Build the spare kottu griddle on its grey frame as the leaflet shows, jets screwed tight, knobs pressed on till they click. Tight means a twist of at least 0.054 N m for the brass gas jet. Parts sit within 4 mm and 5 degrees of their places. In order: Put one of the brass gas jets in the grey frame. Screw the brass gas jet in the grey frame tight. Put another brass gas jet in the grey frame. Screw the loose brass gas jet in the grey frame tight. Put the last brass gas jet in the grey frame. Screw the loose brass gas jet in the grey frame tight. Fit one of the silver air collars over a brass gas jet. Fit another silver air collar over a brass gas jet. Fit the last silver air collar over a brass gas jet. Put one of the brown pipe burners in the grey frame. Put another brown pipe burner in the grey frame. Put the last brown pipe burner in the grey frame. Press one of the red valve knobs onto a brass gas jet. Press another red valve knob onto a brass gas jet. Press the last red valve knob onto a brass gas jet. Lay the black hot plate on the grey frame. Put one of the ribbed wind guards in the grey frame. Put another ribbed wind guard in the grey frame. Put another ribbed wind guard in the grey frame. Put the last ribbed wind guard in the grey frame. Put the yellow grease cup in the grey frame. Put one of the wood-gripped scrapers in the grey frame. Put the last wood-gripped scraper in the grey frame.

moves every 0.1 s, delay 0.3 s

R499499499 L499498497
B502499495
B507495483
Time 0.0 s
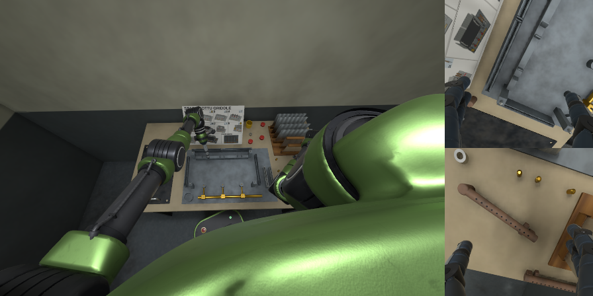C561 R625713338500600500461500592126t500425646i512574647m488574647e563650287 L471702365500600500539500408126t500575645i512426647m488426647e454608303

B513490466
B519486450
B523483438
B526480431
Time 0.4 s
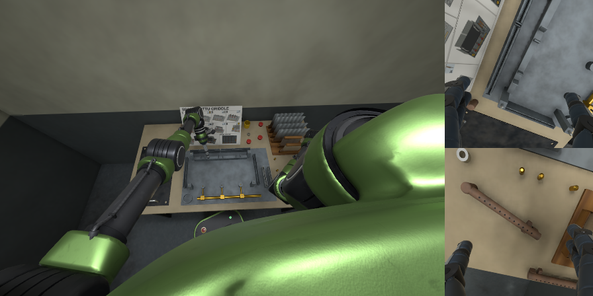C561 R626712339500600500461500592126t500425646i512574647m488574647e564650290 L471701366500600500539500408126t500575645i512426647m488426647e455608306

R501500499 B526479429
B525481432
B522484441
B517487454
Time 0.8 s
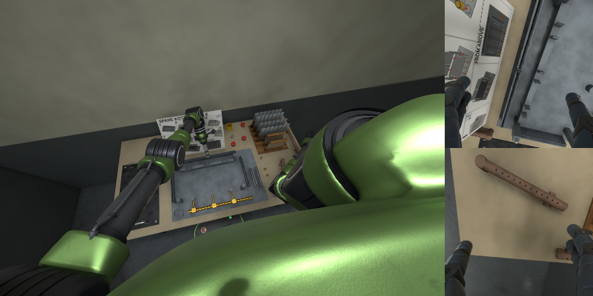C561 R625713338500600500461500592126t500425646i512574647m488574647e563649287 L471702365500600500539500408126t500575645i512426647m488426647e454607303

B511492470
B504497487
hold
hold
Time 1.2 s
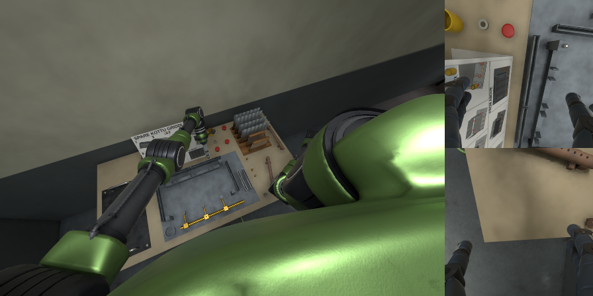C561 R625713337500600500461500592126t500425646i512574647m488574647e562650286 L470702364500600500539500408126t500575645i512426647m488426647e453608302

hold
hold
hold
hold
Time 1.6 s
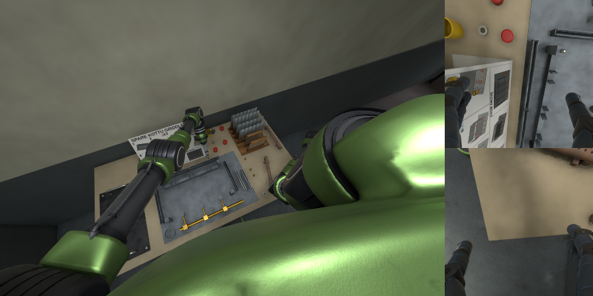C561 R625713338500600500461500592126t500425646i512574647m488574647e563650288 L471701365500600500539500408126t500575645i512426647m488426647e454608304

hold
hold
hold
R497499499500502500500 L497497496500499500500
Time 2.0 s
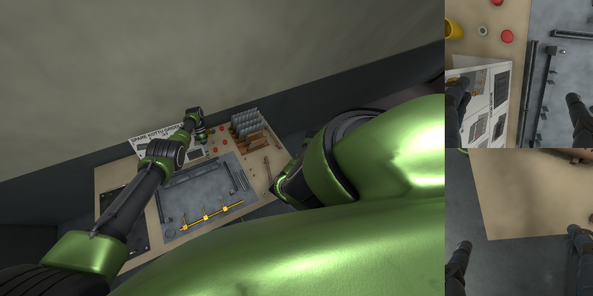C561 R625713338500600500460500592126t500425646i512574647m488574647e563649287 L471702365500600500539500408126t500575645i512426647m488426647e454607303

R494500501500503500500 L495497495501497499500t500496500i500504500m500504500
R489501503501506500500 L493496493504495499500t500488500i500512500m500512500
R483502504502507499500t500504500i500496500m500496500 L492497491507493499500t500488500i500512500m500512500
R476503504504508497500t500512500i500488500m500488500 L493497491511493499500t500489500i500511500m500511500
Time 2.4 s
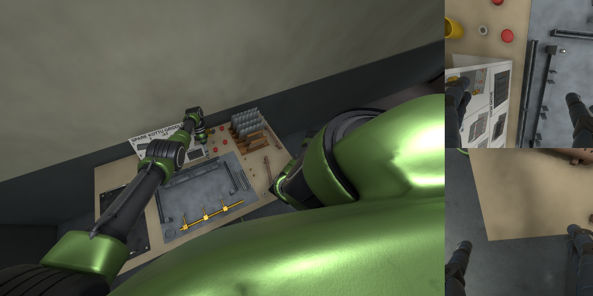C561 R625713338500600500462500592126t500425646i512574647m488574647e563650288 L470701365500600500540500408126t500574646i512427647m488427647e454610302

R472504506507508496500 L494497492514492499500t500489500i500511500m500511500
R468504507510510495500t500511499i500490499m500490499 L491497491514491498500t500489500i500511500m500511500
R466505508512511495500t500511499i500490499m500490499 L487495489513489497500t500489500i500511500m500511500
R465506508513514496500t500511500i500489500m500489500 L477491484511485496500t500489500i500511500m500511500
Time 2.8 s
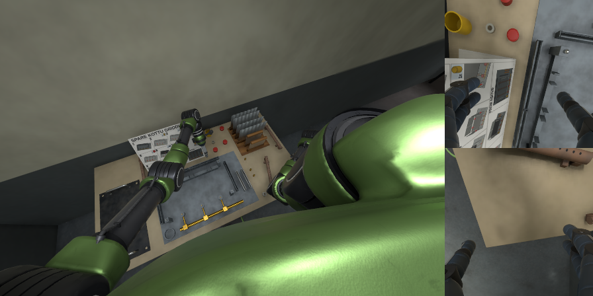C561 R618714340503600503470498595111t500435646i512563647m488563647e559651285 L468700363501599511548509412101t500560646i512442647m488442647e450628287

R465506508513516498500t500512500i500488500m500488500 L467488478509480495500t500489500i500511500m500511500
R467505508513518500500t500513500i500487500m500487500 L459484473507476493500t500489500i500511500m500511500
R468504507512519501500t500512500i500488500m500488500 L455483470505475492500t500489500i500512500m500512500
R470505507510520502500t500512500i500488500m500488500 L453482470504474492500t500489500i500512500m500512500
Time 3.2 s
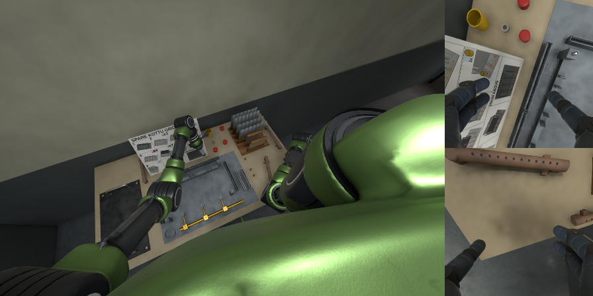C561 R606716344510598517485485598087t500448645i512551647m488551647e553653278 L462698359502597525562518423074t500546646i512455647m488455647e446640272

R471505507509520504500t500512500i500488500m500488500 L452482470502474492500t500488500i500512500m500512500
R473505507508521505500t500512500i500488500m500488500 L452482470501474492500t500488500i500512500m500512500
R474504506508521506500t500512500i500488500m500488500 L453482470500475493500t500491498i500507499m500507499
R475504506506521506500t500512500i500488500m500488500 L453482470500475494500t500497500i500503500m500503500
